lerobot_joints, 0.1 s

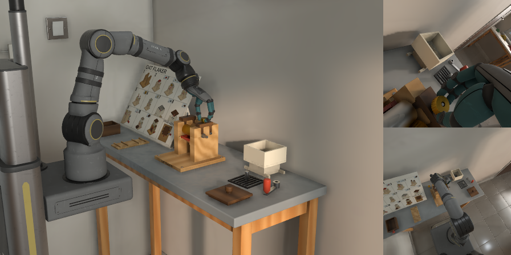R joints -29 10 -27 102 -35 65 93, 473 -71 162, 0 0 -100, 23 -97 0, 14, tips 5 26 103, 21 53 104, 5 54 104. Torso joints 460. Base. Camera -492 -1412 610, 54 79 -28, 83 -56 -1
{"j1.pos": -29.2, "j2.pos": 10.4, "j3.pos": -27.4, "j4.pos": 102.4, "j5.pos": -35.2, "j6.pos": 65.1, "j7.pos": 93.4, "grip.pos": 18, "thumb_x.pos": 4.8, "thumb_y.pos": 26.0, "thumb_z.pos": 103.1, "index_x.pos": 20.9, "index_y.pos": 52.6, "index_z.pos": 104.5, "middle_x.pos": 4.6, "middle_y.pos": 53.5, "middle_z.pos": 104.5, "t1.pos": 460.5, "forward.pos": 0.0, "left.pos": 0.0, "turn_left.pos": 0.0}

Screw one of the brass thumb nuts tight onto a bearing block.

{"j1.pos": -27.0, "j2.pos": 17.1, "j3.pos": -26.3, "j4.pos": 94.2, "j5.pos": -30.5, "j6.pos": 75.7, "j7.pos": 103.2, "grip.pos": 0, "thumb_x.pos": 18.1, "thumb_y.pos": 54.1, "thumb_z.pos": 90.6, "index_x.pos": 17.5, "index_y.pos": 40.1, "index_z.pos": 100.5, "middle_x.pos": 4.2, "middle_y.pos": 40.7, "middle_z.pos": 98.4, "t1.pos": 460.0, "forward.pos": 0.1, "left.pos": -0.1, "turn_left.pos": 0.0}
